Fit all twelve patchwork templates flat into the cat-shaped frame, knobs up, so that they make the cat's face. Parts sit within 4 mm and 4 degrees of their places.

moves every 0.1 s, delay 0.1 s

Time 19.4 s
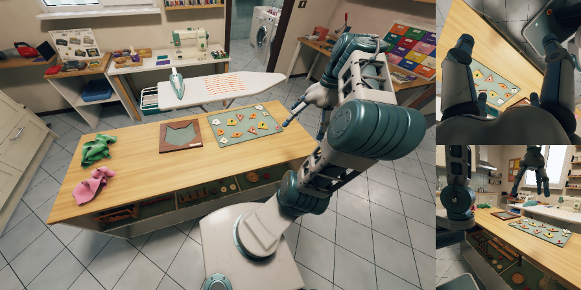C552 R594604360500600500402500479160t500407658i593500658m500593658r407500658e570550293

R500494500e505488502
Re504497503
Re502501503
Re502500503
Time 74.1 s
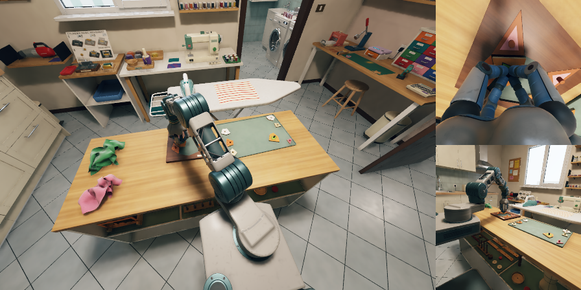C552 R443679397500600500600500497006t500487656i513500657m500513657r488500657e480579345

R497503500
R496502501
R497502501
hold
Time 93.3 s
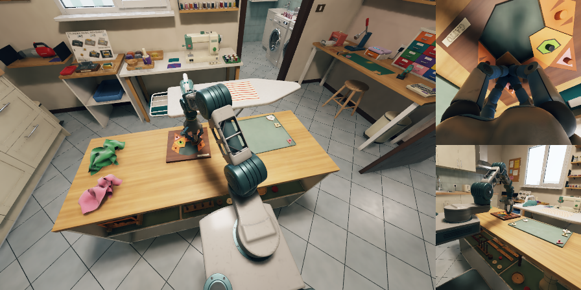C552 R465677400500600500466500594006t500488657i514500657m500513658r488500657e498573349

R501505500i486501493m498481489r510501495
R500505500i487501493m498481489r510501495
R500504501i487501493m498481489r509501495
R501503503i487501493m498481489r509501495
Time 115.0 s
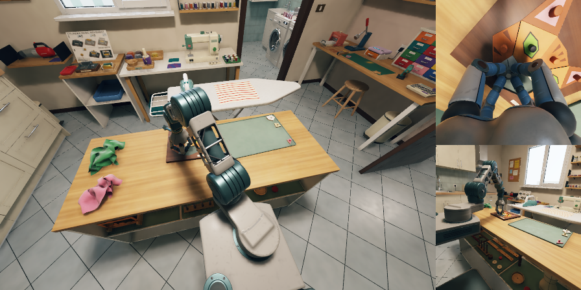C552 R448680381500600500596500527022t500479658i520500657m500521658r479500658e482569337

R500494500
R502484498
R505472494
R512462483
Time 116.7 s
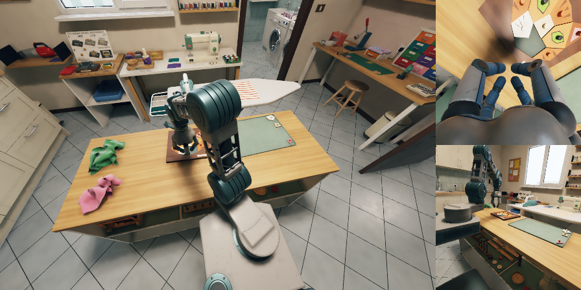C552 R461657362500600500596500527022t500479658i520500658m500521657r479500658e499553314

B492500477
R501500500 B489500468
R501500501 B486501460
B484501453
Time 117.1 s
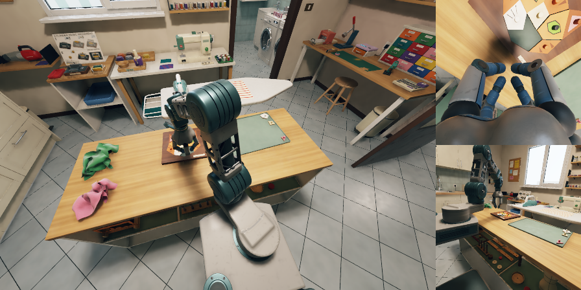C552 R461657362500600500596500527022t500479658i520500658m500521657r479500658e500553314

B482501448
R501500500 B479501442
B477501436
B475502430
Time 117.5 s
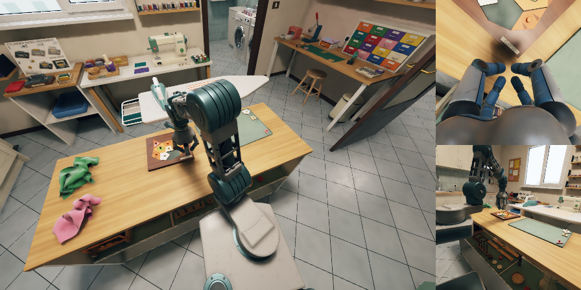C552 R462657362500600500596500527022t500479658i520500658m500521657r479500658e499553314

B474502426
B473502423
R500500500 B472502421
B471503418
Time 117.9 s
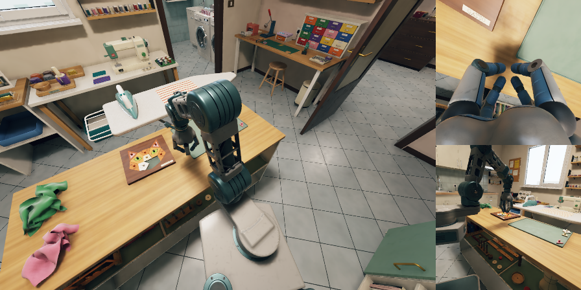C552 R462657363500600500596500527022t500479658i520500658m500521657r479500658e499553315

B470503417
B470503419
B471503421
B472503422
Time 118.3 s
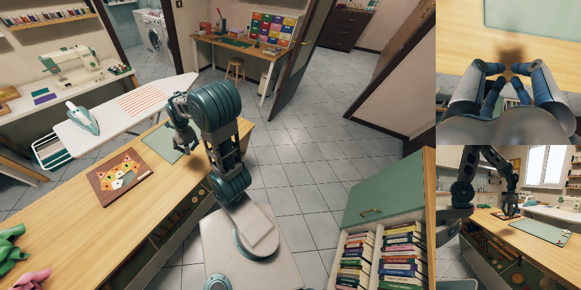C552 R462657363500600500596500527022t500479658i520500658m500521657r479500658e499553315

B473503425
B473502428
B475502433
B477502436
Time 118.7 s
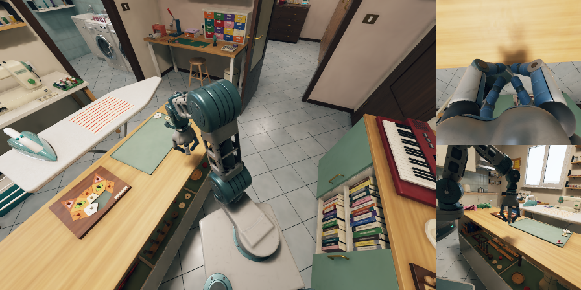C552 R462657363500600500596500527022t500479658i520500658m500521657r479500658e499553315

B478502440
B480502447
B483501454
R499500500 B486501461
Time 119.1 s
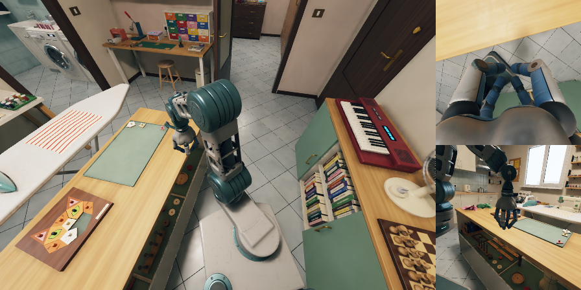C552 R462657363499600500596500527022t500479658i520500658m500521657r479500658e499553315

B488501466
B491501473
B494501482
R499500500 B497501490
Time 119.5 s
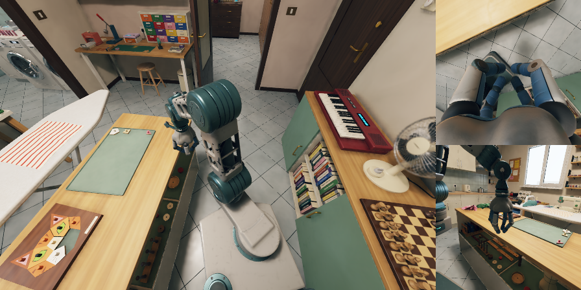C552 R462657363499600500596500527022t500479658i520500658m500521657r479500658e499553315

R499500499 B501501493
B510501485
B521500470
R501501503 B532499452
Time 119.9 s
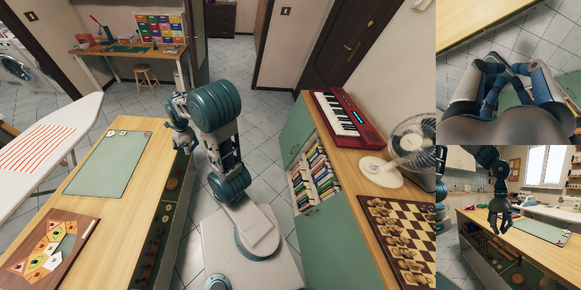C552 R461657363500600500596500527022t500479658i520500658m500521657r479500658e499553315

B541498438
B547497430
B551497426
R501500501 B552496425
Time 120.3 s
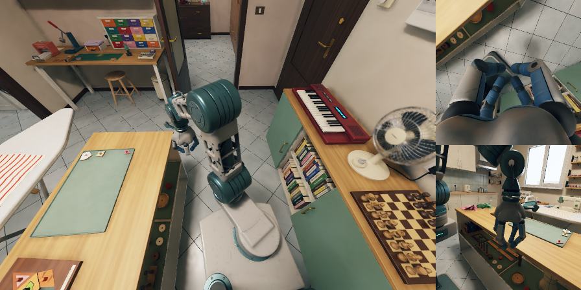C552 R462657363500600500596500527022t500479658i520500658m500521657r479500658e500553315

B550496427
B546496435
B539497447
B529498460
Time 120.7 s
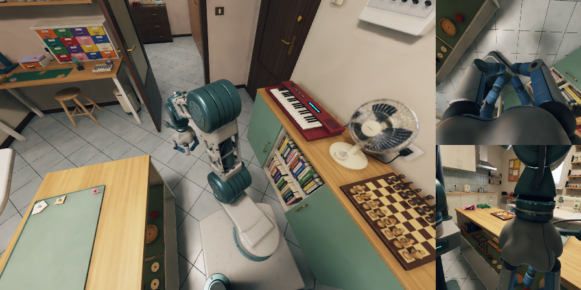C552 R462657363500600500596500527022t500479658i520500658m500521657r479500658e499553314

B518499476
R499499498
hold
R499499498
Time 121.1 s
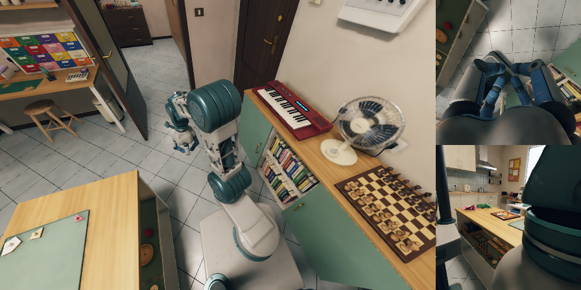C552 R462657362499600500596501527022t500479658i520500658m500521657r479500658e499553314

hold
R500501500
hold
hold
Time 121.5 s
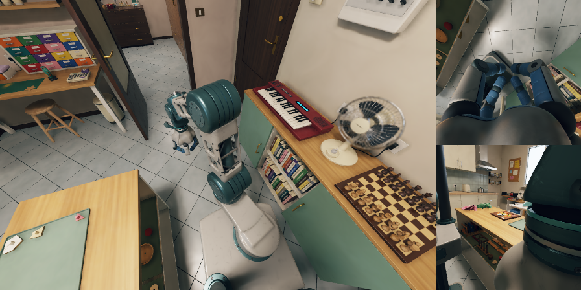C552 R461657362500600500596500527022t500479658i520500658m500521657r479500658e499553315

hold
hold
B501500503
B503500509
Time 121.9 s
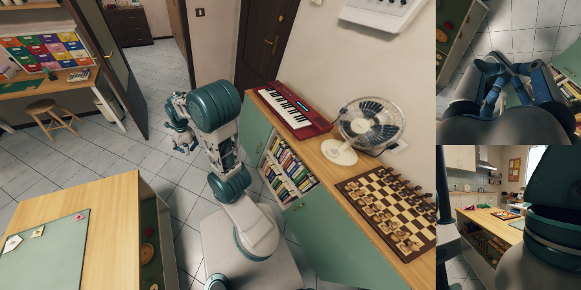C552 R461657362500600500596500527022t500479658i520500658m500521657r479500658e499553315

B505500517
B506500523
B508500529
R499500499 B510500535
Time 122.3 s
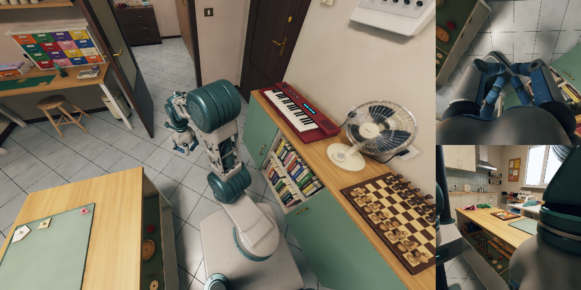C552 R461657362500600500596500527022t500479658i520500658m500521657r479500658e500553315

B512500541
B513501546
B515501551
B516501555
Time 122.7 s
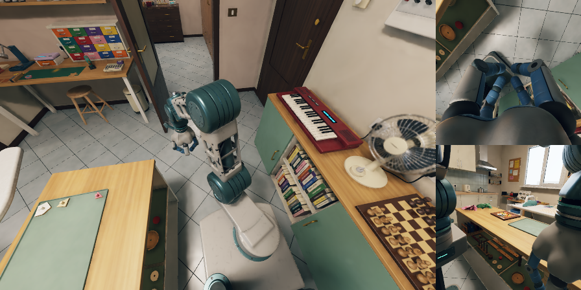C552 R461657362500600500596500527022t500479658i520500658m500521657r479500658e500553315

B517501559
B519501564
B520501568
R499500500 B521502572
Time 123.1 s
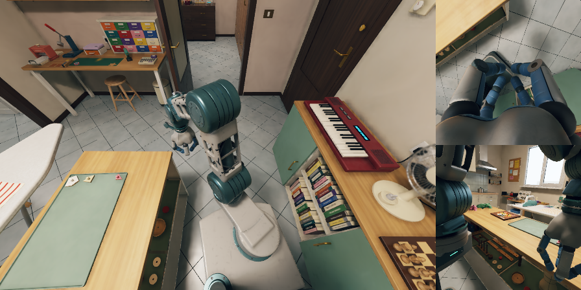C552 R461657362500600500596500527022t500479658i520500658m500521657r479500658e501553314

B522502576
B522502577
B523502578
B524502581
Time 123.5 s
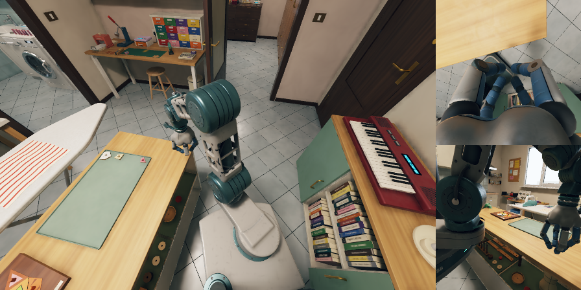C552 R461657362500600500596500527022t500479658i520500658m500521657r479500658e499553314

B524502583
B524502583
B524502583
B525502583
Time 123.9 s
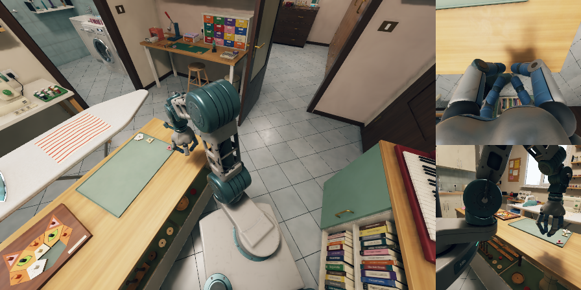C552 R461657362500600500596500527022t500479658i520500658m500521657r479500658e501553314

B525502582
B524502581
B523502580
B523502578
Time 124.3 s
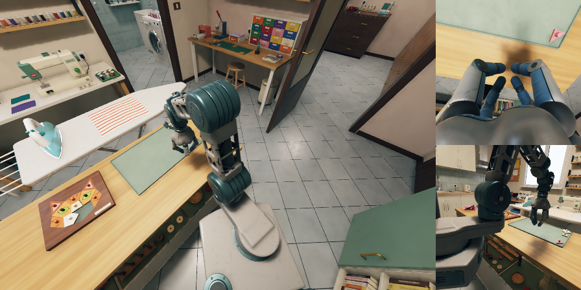C552 R461657362500600500596500527022t500479658i520500658m500521657r479500658e501553314

B522502576
B521502573
B520502569
B520502565
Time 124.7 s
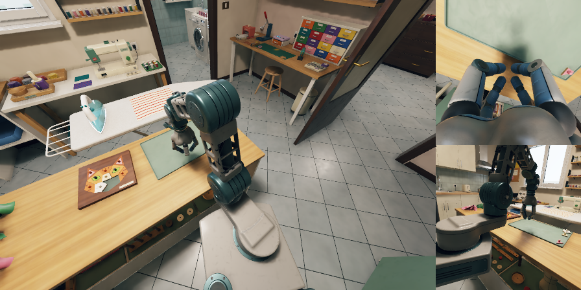C552 R461657362500600500596500527022t500479658i520500658m500521657r479500658e501553314

B519502561
B517502557
R501500500 B515502553
B514502548
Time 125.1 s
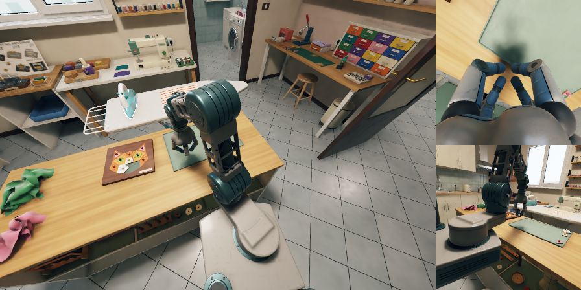C552 R461657362500600500596500527022t500479658i520500658m500521657r479500658e500553314

B513501542
B511501537
B509501532
B507501527
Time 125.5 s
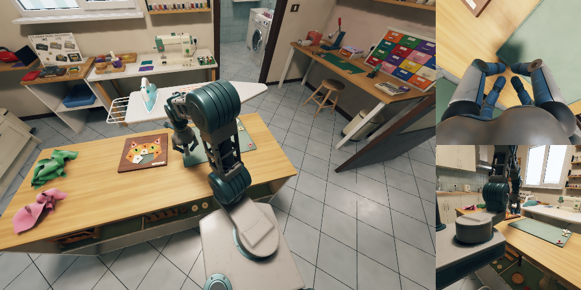C552 R461657362500600500596500527022t500479658i520500658m500521657r479500658e500553314

B506501521
R501500501 B504501515
R501500501 B502501509
hold
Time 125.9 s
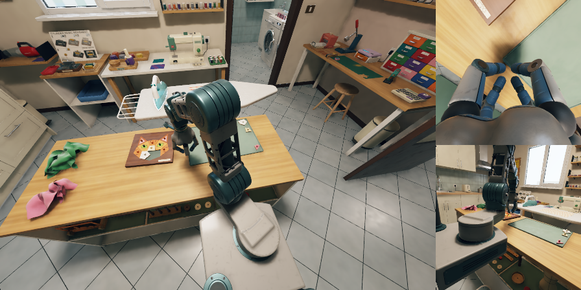C552 R461657362500600500596500527022t500479658i520500658m500521657r479500658e499553314

hold
hold
R503500502500498500500 B500500500
R509501506500494500500
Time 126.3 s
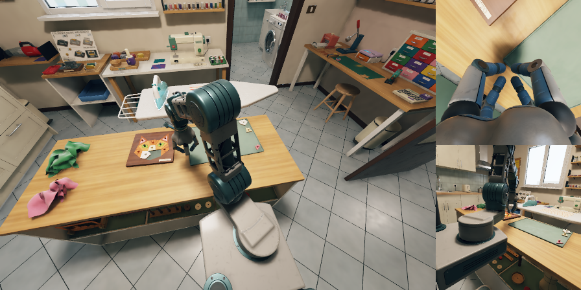C552 R461657362500600500596500527022t500479658i520500658m500521657r479500658e499553315

R522502515500485500500
R535504524500476500500
R547507533500469500500
R554510537500464500500
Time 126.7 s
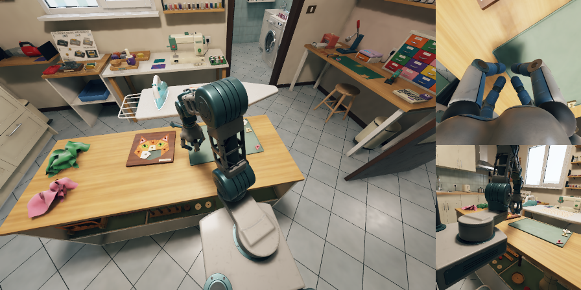C552 R472658370500600500586500551022t500479658i520500658m500521657r479500658e503553318

R557513539500462500500
R557515539500461500500
R556515539500461500500
R556515539501461500500
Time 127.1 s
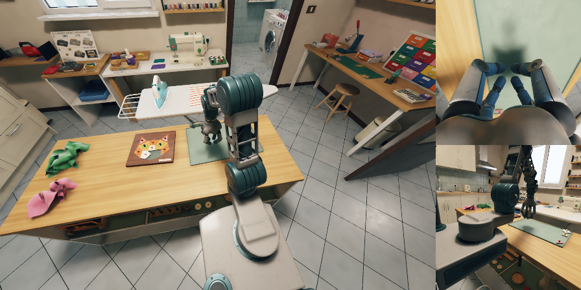C552 R496664386499600499546501589022t500479658i520500658m500521657r479500658e515555330

R557514539501461500500
R557512539501461499500
R556509539501461499500
R556506539501461500500
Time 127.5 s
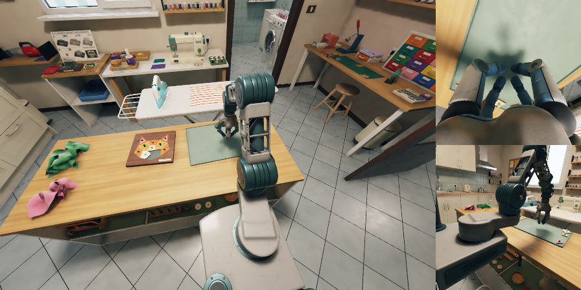C552 R520670403500600499491501600022t500479658i520500658m500521657r479500658e528561344

R556504539501462500500
R556503539501462500500
R552505536501464499500
R546508531501468499500
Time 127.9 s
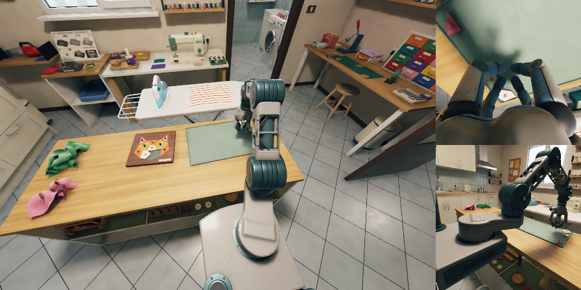C552 R544671419499600499440500580022t500479658i520500658m500521657r479500658e542571355

R531514522501478499500
R518518513501487500500
R507518506501494500500
R502516502
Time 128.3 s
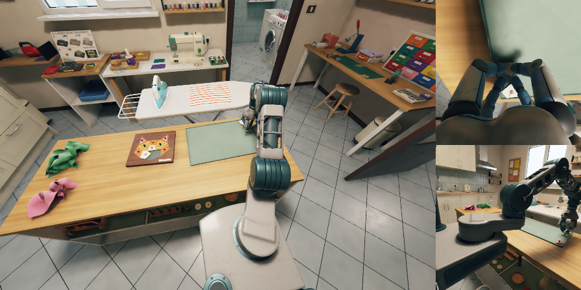C552 R556678427500600499419500559022t500479658i520500658m500521657r479500658e550581362

R499511501
R499506500
hold
hold
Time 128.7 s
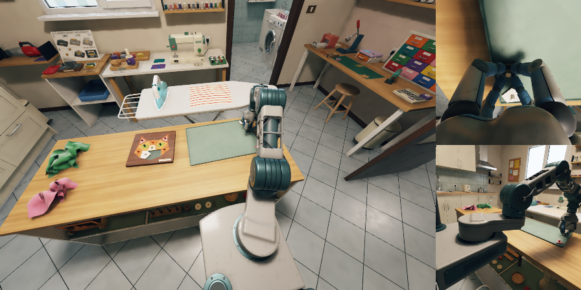C552 R556682427500600500419500559022t500479658i520500658m500521657r479500658e551584363

hold
Rt500506500i494500500m500495500r505500500
hold
Rt500506500i494500500m500495500r505500500
Rt500506500i494500500m500495500r506500500
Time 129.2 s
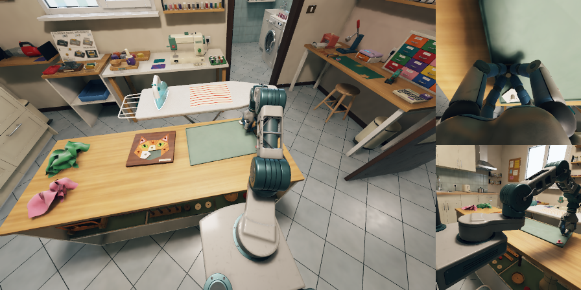C552 R556682427500600500419500559015t500483658i517500658m500518658r482500658e551584363

Rt500506500i494500500m500495500r505500500
Rt500502500i496500500m500495500r503500500
Rt500504497i494500496m500494497r506500497
Rt500508494i488500492m500489493r512500493
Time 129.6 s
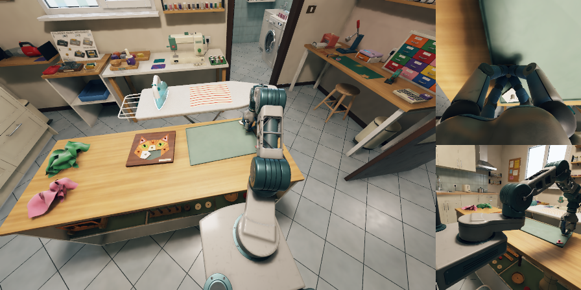C552 R556682427500600500419500559009t500487659i513500659m500515658r485500659e551584363

Rt500511493i484500489m500484490r516500490
Ri484500491m500485491
Rt500510495
Ri485500492
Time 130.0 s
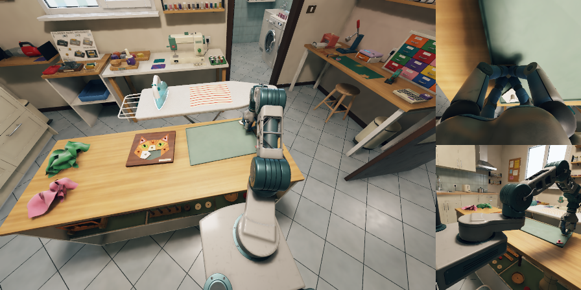C552 R556682427500600500419500559006t500488657i512500657m500514657r487500657e551584363

hold
hold
R500496500
R499490500
R496481498500502500500
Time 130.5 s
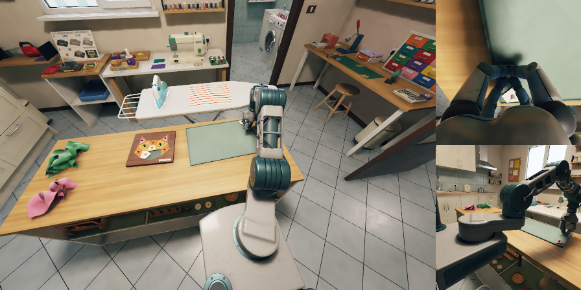C552 R556681427500600500419500559006t500488657i512500657m500513657r487500657e551583363

R489475496500505500500
R475478490500511500500
R459486485500517500500
R446494480499523500500
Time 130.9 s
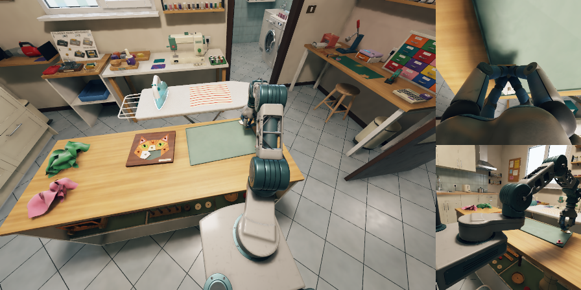C552 R551673425500600501424499565006t500488657i512500657m500513657r487500657e547577360

R439498477499527500500
R436500475499528500500
R435500475500528500500
R435500476500528500500
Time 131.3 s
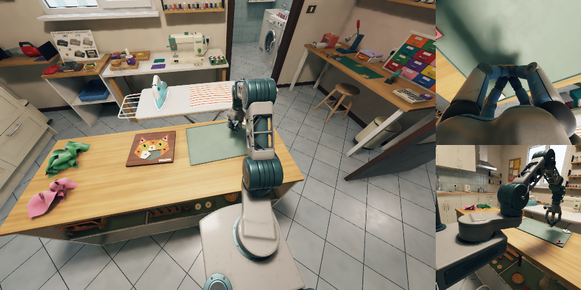C552 R526671416500600500453500588006t500488657i512500657m500513657r487500657e533570354

R435500476500529500500
R436500475499529500500
R436500475500528501500
R435499476500528501500
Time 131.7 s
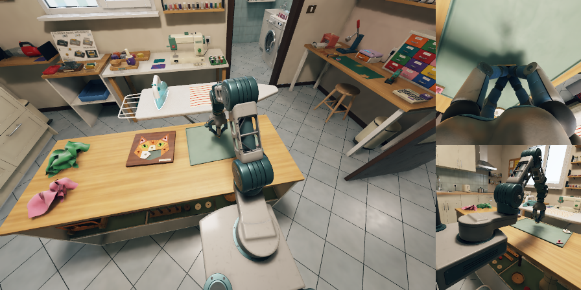C552 R499671406501600500493500600006t500488657i512500657m500513657r487500657e516566348

R435500475500529501500
R435500476500529500500
R436500476500528500500
R436500475500528501500
